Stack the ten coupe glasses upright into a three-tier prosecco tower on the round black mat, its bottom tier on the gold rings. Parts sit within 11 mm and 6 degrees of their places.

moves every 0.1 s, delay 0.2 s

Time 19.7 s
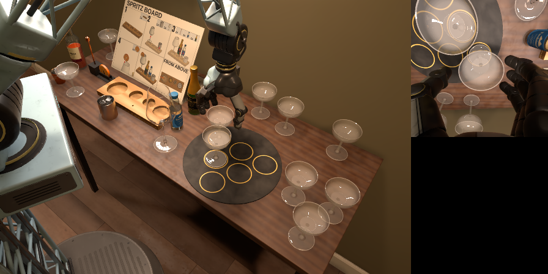C546 R517676442499600501427498568110t500432676i530556678m500566678r470556678e482510391

R530490496500502500500e506502492
R542493494500503500500
R550495493500505500500
R553496491500506500500
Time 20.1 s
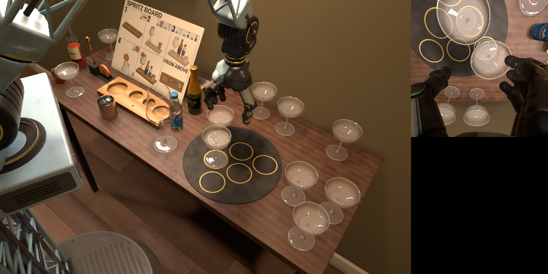C546 R525671441499600501428498569110t500433676i530556678m500566678r470556678e482509388

R554496492500505500500
R553497492500505499500
R554497492500505499500
R554497492500506499500
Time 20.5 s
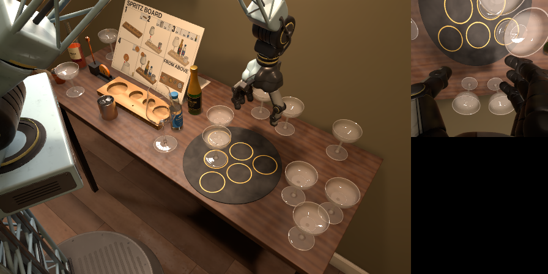C546 R550669437498600501434498575110t500433676i530556678m500566678r470556678e492517383

R554498492500506499500
R553499492500506499500
R553499492500505499500
R554499492500505499500
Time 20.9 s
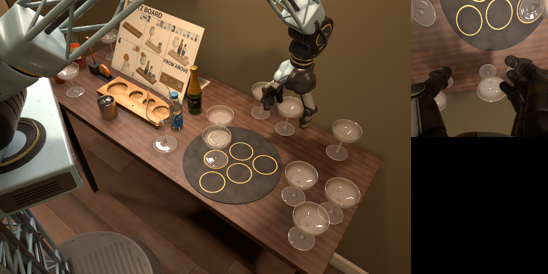C546 R573668434498600501441499581110t500433676i530556678m500566678r470556678e500527381

R554500492499505499500
R553502493499505499500
R552505493500504498500
R550507493
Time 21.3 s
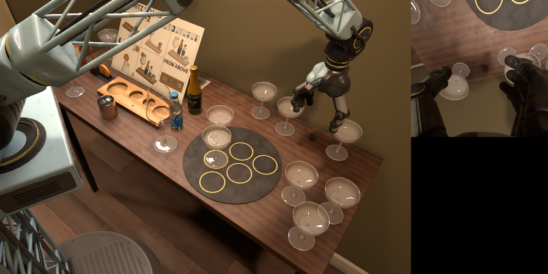C546 R592668430498600500446499584110t500433676i530556678m500566678r470556678e507538381

R545507494
R533506496
R520504498
R509502499
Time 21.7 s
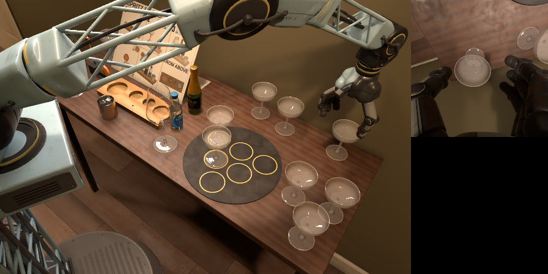C546 R614671427499600500448499586110t500433676i530556678m500566678r470556678e516560383

hold
hold
hold
R500505498
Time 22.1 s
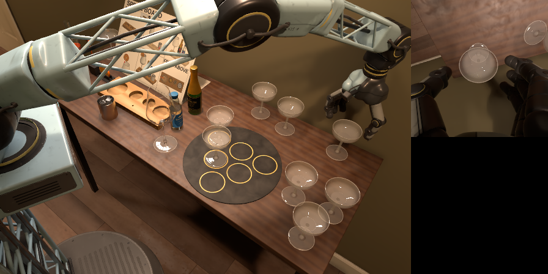C546 R616671427500600500448500586110t500433676i530556678m500566678r470556678e516563384

R501511497
R501517497
R501519498
R500516499
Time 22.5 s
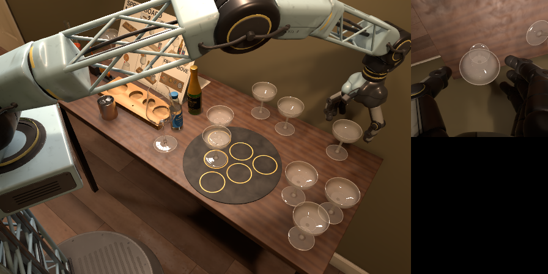C546 R616675426500600500448500586110t500433676i530556678m500566678r470556678e517565383

R500511500
R500505500
R500502500
hold
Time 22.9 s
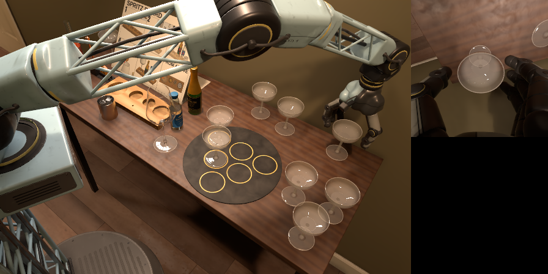C546 R616680426500600500448500586110t500433676i530556678m500566678r470556678e518568384

hold
Rt500508501i500494500m500494501r500494500
hold
Rt500508501m500494500
Rt500508500i500495500m500494500r500496500
Rt500508500m500494500r500496500
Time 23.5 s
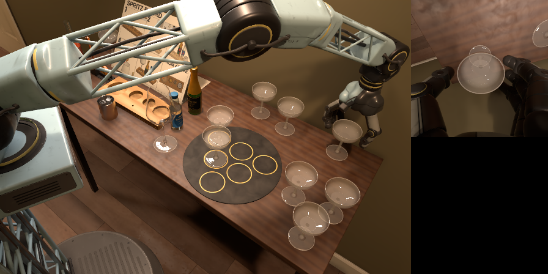C546 R616680426500600500448500586099t500438677i530551678m500561679r470551678e518568384

Rt500509500i500496500m500494500
Rt500509500i500496501m500494500r500497501
Rt500509500m500494500r500497501
Rt500509500i500496501m500494500r500496501
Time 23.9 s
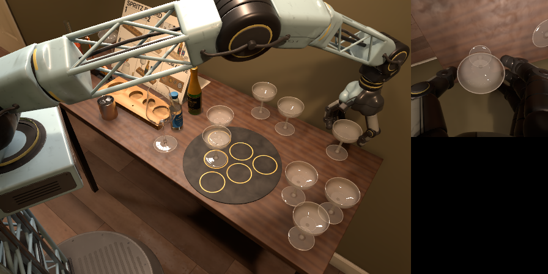C546 R616680426500600500448500586082t500449677i530546678m500554679r470547678e518568384

Rt500509499i500495500r500496500
Ri500494500m500494500r500495500
Rr500495500
R500499500
R500493500
R498486500
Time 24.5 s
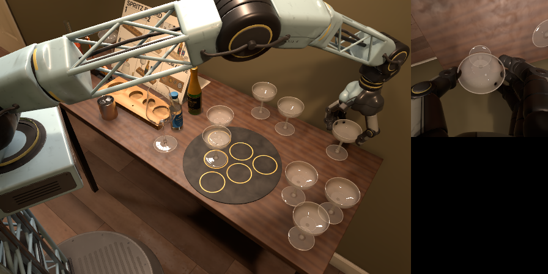C546 R616680426500600500448500586079t500451677i530544679m500553679r470544679e518568384

R487481500500503500500
R474480500500506500500
R462481500500510500500
R453484499500515501500
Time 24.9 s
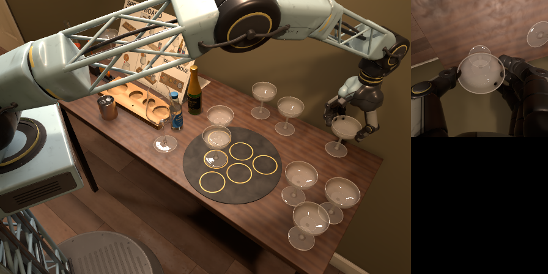C546 R611674426500600500452500588079t500451677i530544679m500553679r470544679e515558382

R447489499500518501500
R444492500500518501500
R442494501499518501500
R442496500499519501500
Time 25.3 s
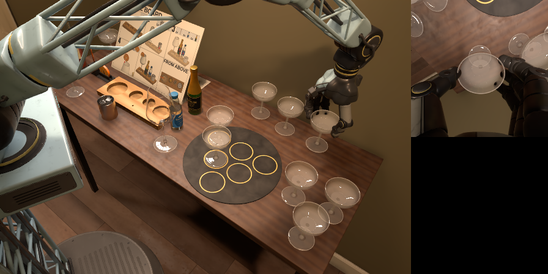C546 R590669426501600501474500597079t500451677i530544679m500553679r470544679e505535381

R442499501500519501500
R442502501500519501500
R442505502500519501500
R443507502500519501500
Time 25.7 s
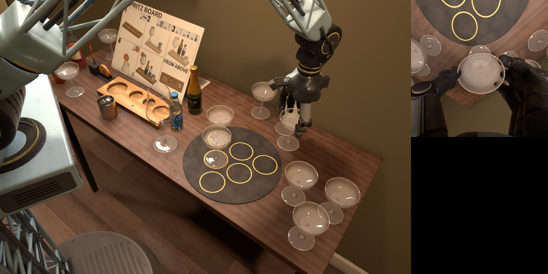C546 R566669426501600500502500600079t500451677i530544679m500553679r470544679e493520385

R445509502500518501500
R449509501499516501500
R461508501499512501500
R474505501500508501500
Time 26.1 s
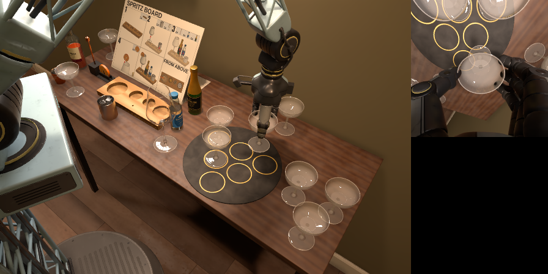C546 R543673427501600500528499596079t500451677i530544679m500553679r470544679e483511392

R487502500500505501500
R495500500
hold
hold
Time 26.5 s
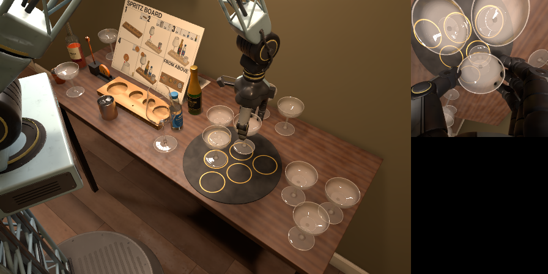C546 R536674428501600500536500593079t500451677i530544679m500553679r470544679e481509394

R499505499
R497510498
R496512498
R498510498
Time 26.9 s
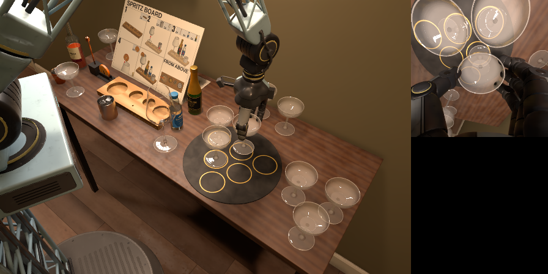C546 R535676427500600500536500593079t500451677i530544679m500553679r470544679e481511395

R499506499
R500503500
R500501500
hold
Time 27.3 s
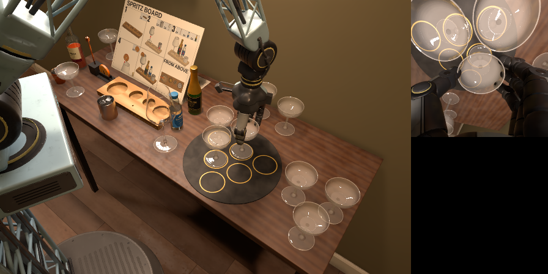C546 R534679427500600500536500593079t500451677i530544679m500553679r470543679e483512395

hold
Rt500492500i500506500m500506500r500506500
hold
Rt500492500i500506500m500506500
R500501500t500492499i500506500m500506499r500506500
Rt500492500m500506500r500505500
Rt500492499i500504499m500506499
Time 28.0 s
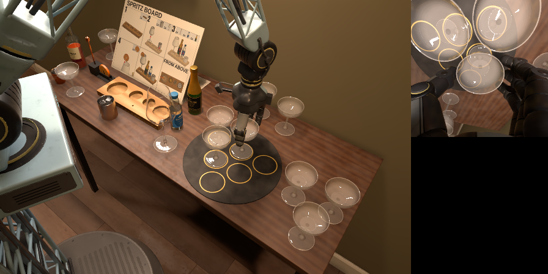C546 R534680427500600500536500593091t500444677i530549680m500558679r470548679e483512395

Rt500493499i500503499r500503499
Rt500494500i500503499m500503500r500503499
Rt500496500i500503499m500502500r500503499
Rm500501500
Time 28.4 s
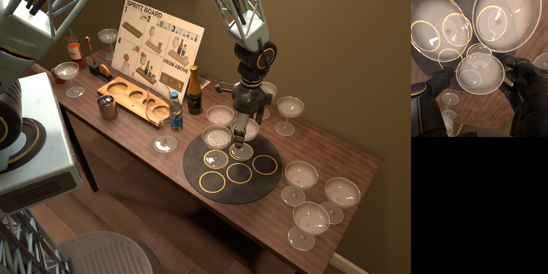C546 R534680427500600500536500593106t500436676i530554679m500565678r470553679e483512395

hold
hold
R500493500
R500486500
R501481498t500501500
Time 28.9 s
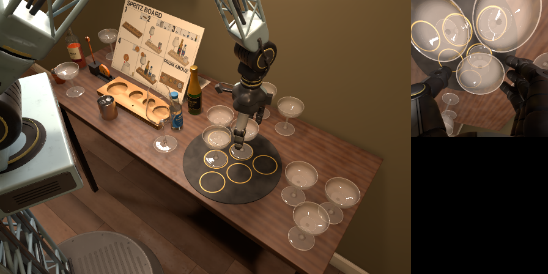C546 R534679427500600500536500593111t500432676i530556678m500566678r470556678e483512395

R504481495
R513484485500504500500
R522487474500508500500
R530490465500512501500
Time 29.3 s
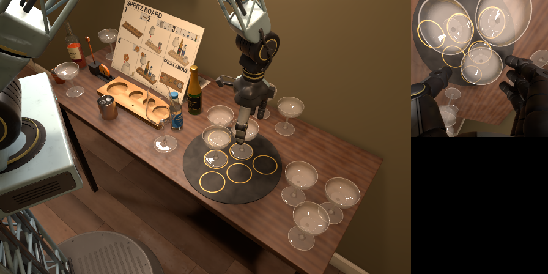C546 R536672424501600500538500593110t500433676i530557678m500566678r470556678e479508392

R534493460500514501500
R536495458500516500500
R536496458500516500500
R535499458500516500500
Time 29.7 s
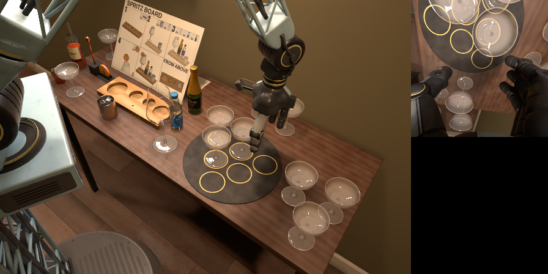C546 R550668408500600500555500583110t500433676i530557678m500566678r470556678e483509383

R535503458500516500500
R533506460500515499500
R529506465500514499500
R521506473499510500500
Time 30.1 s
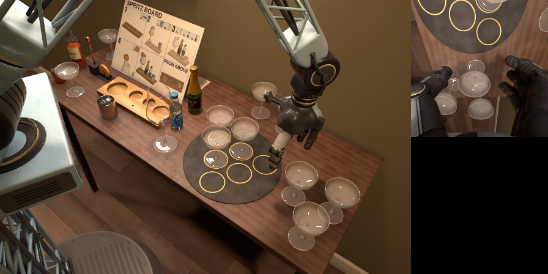C546 R564669391500600500573500569110t500433676i530557678m500566678r470556678e490513376

R514504484499506500500
R506502493500503499500
R502500497500501499500
hold
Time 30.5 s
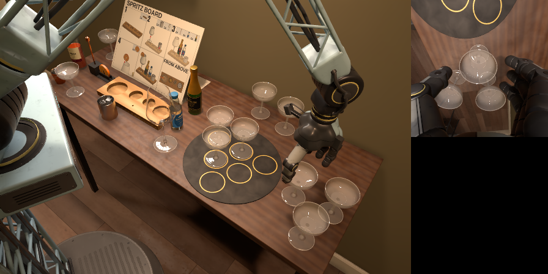C546 R570671383500600500580500560110t500433676i530557678m500566678r470556678e493517373

hold
R498506500
R496511498
R497518498
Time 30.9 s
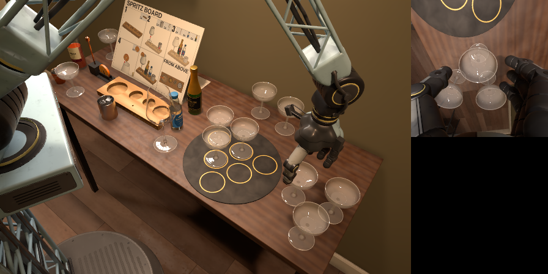C546 R570671382500600500580500560110t500433676i530557678m500566678r470556678e493517373

R499520498
R499517499
R500511500
hold
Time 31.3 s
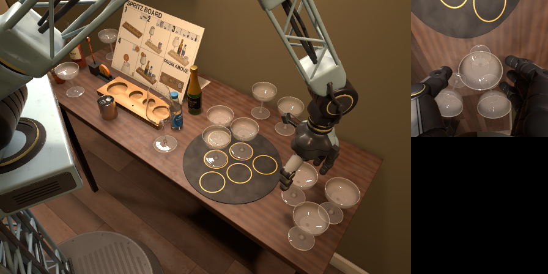C546 R569679382500600500580500560110t500433676i530557678m500566678r470556678e497521373

hold
R499500500
hold
R500500500
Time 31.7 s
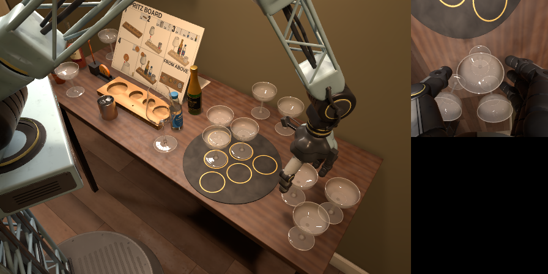C546 R569680382500600500580500560110t500433676i530557678m500566678r470556678e497522373

hold
Rt500508501i500494500m500494501r500494500
hold
Rt500508501m500494501
Rt500508500i500496500m500494500r500495500
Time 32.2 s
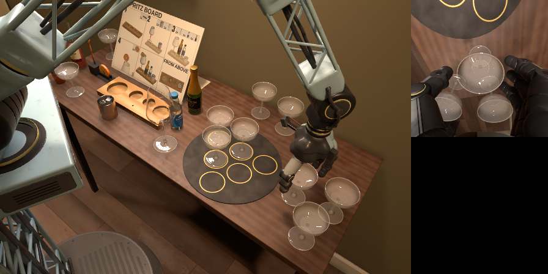C546 R569680382500600500580500560101t500438677i530553678m500563679r470552678e497522373

Rt500508500i500496500m500494500
Rt500509500m500494500r500496500
Rt500509500i500497501m500494500r500496501
Rt500509500i500497501m500494500
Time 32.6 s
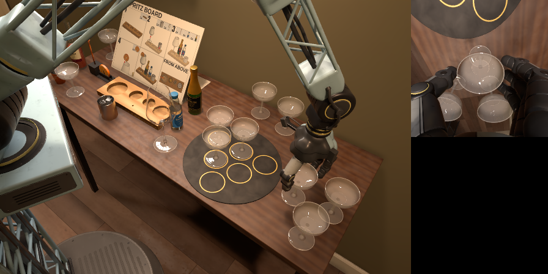C546 R569680382500600500580500560088t500445677i530549678m500557679r470548678e497522373

Rt500509500i500497501m500494500r500496501
Rt500509499i500496500r500495500
Rt500509499i500495500m500494500r500495500
Ri500495500r500494500
hold
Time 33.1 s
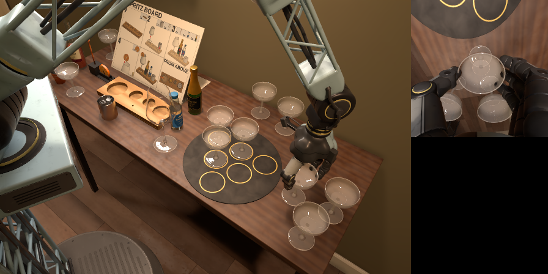C546 R569680382500600500580500560079t500452677i530546679m500554679r470544679e497522373

R500497500r500495499
R500491500
R494485503500502500500
R485482508500505500500
R472484514500510500500
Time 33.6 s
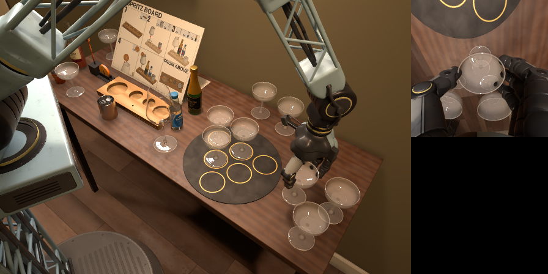C546 R569677382500600500580500560078t500452677i530545679m500554679r470543679e495520373

R460488520500515500500
R452492525500518500500
R449496527500518500500
R451500526500518500500
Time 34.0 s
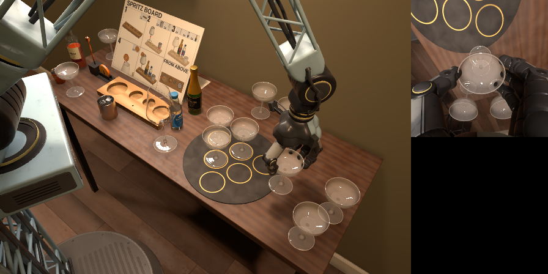C546 R554672390501600500590499543078t500452677i530545679m500554679r470543679e486510380

R454504524499518500500
R462505520499514501500
R474505515500508501500
R486503507500504501500
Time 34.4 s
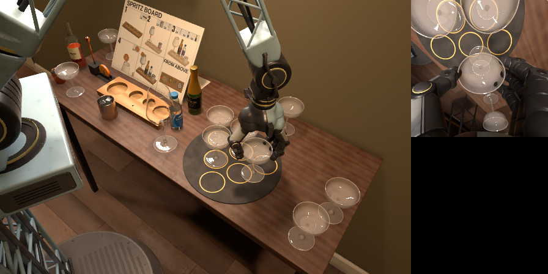C546 R535673400501600500598499519078t500452677i530545679m500554679r470543679e476505391

R494501502
hold
hold
R501500499
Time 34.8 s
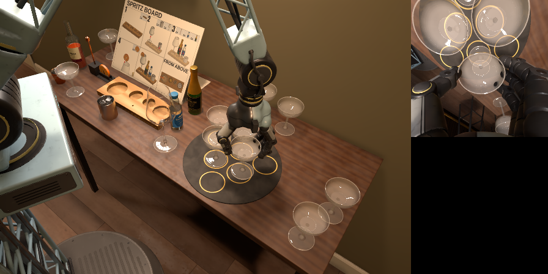C546 R531674403501600500599499516078t500452677i530545679m500554679r470543679e475504393

hold
R500501500
R498505501501500500500
R496509502
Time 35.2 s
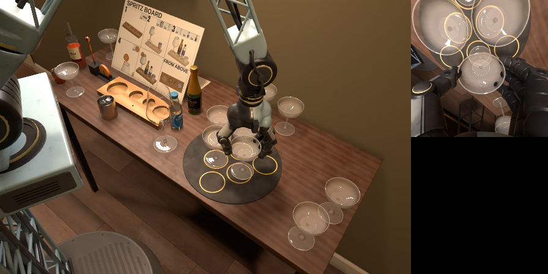C546 R531674402500600500599500516078t500452677i530545679m500554679r470543679e475505393

R495511502501500499500
R496509502501500499500
R498506501
R500504499501500500500
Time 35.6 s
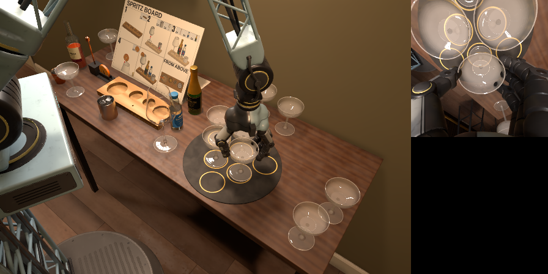C546 R530678403501600501599499516078t500452677i530545679m500554679r470543679e477506393

hold
hold
hold
Rt500491500i500506500m500506500r500506500
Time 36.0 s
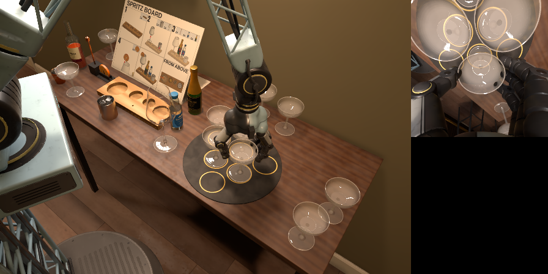C546 R530679403501600502599499516078t500452677i530545679m500554679r470543679e479507392

Rt500492500
Rt500492500i500506500m500506500r500506500
Rt500492499i500506500m500506499r500506500
Rt500492500m500506500r500505500
Rt500492499i500504499m500506499r500504499
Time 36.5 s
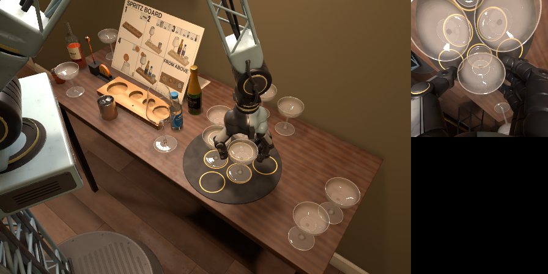C546 R530680403501600502599499516090t500445677i530550679m500559679r470549679e479507392

Rt500492499i500503499r500504499
Rt500493499r500504499
hold
hold
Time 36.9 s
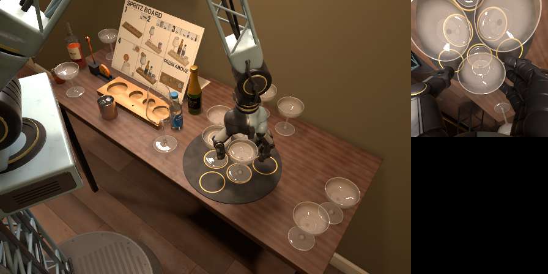C546 R530680403501600502599498516107t500435676i530555679m500566678r470555678e479507392

hold
hold
R500494500t500500501
R500487500t500501500
R502477499500499500500t500501500
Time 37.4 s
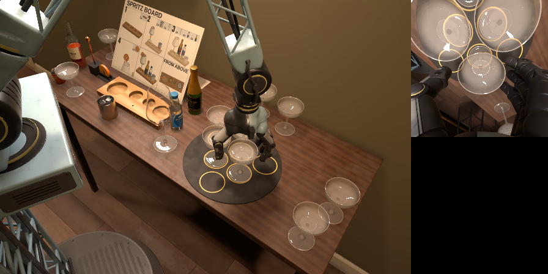C546 R530679403501600502599499516111t500432676i530556678m500566678r470557678e478507392

R507471497500497500500
R518471491500492500500
R528476486500487501500
R535483482500483501500
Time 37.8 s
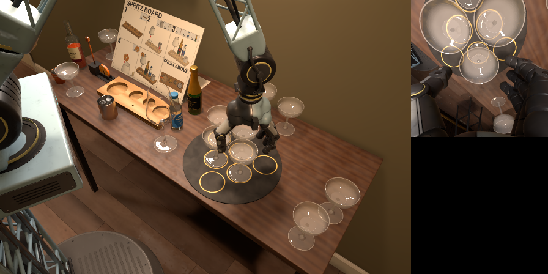C546 R533668402502600502598498521110t500433676i530556678m500566678r470557678e473501388

R537490481500482500500
R538495480500482500500
R538498480500482500500e519514485
R539501480499482500500e520515486
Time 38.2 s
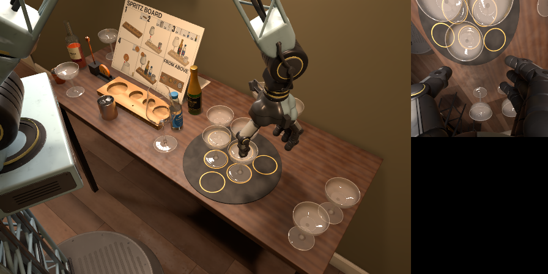C546 R548663394500600502589499545110t500433676i530556678m500566678r470557678e478503379

R538502481499482500500e521517484
R538504480500482499500e521517482
R538505479500482499500
R537506480500482499500
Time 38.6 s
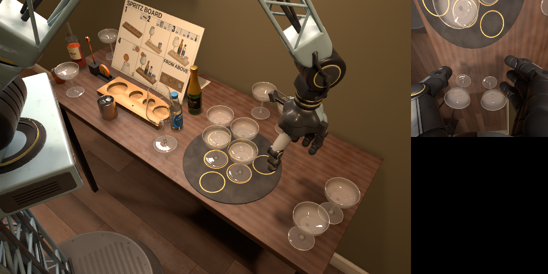C546 R562664386499600501576500565110t500433676i530556678m500566678r470557678e485508375

R537507480500482499500
R537509480500482499500
R537509479500482499500
R536509481500483499500
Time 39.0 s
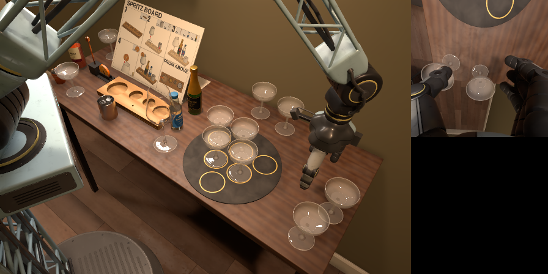C546 R579667376499600500553500585110t500433676i530556678m500566678r470557678e496519365

R533509481500484499500
R525507486500488499500
R516505490500492499500
R507502497
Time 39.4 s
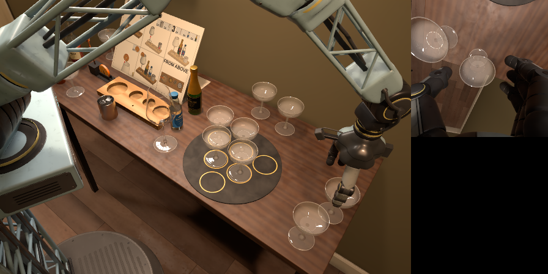C546 R593670368499600500532500595110t500433676i530556678m500566678r470557678e503530358

hold
R500500500
hold
R500501499
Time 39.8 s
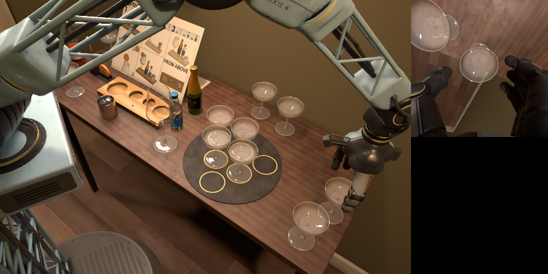C546 R595671368500600500529500596110t500433676i530556678m500566678r470557678e504531357

R499505499
R498511499
R497517499
R498520499
R500516500
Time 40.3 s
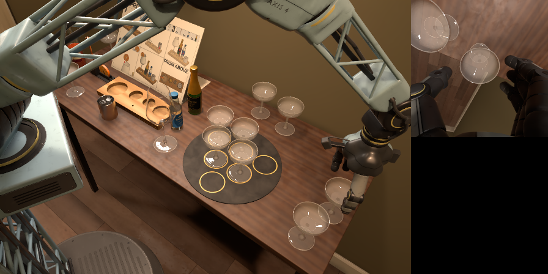C546 R594674367500600500529500596110t500433676i530556678m500566678r470557678e506533356

R500511500
hold
hold
hold
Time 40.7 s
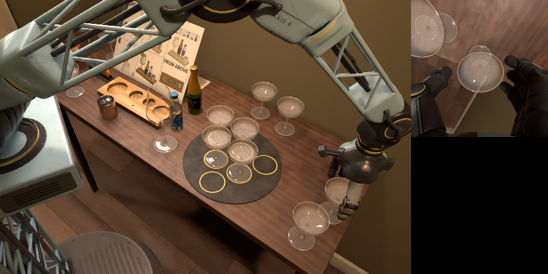C546 R594680367500600500529500596110t500433676i530556678m500566678r470557678e507536357

R500500500
Rt500508501i500494500m500494501r500494500
hold
Rt500508501i500494500m500494500
Rt500508500i500495500m500494500r500496500
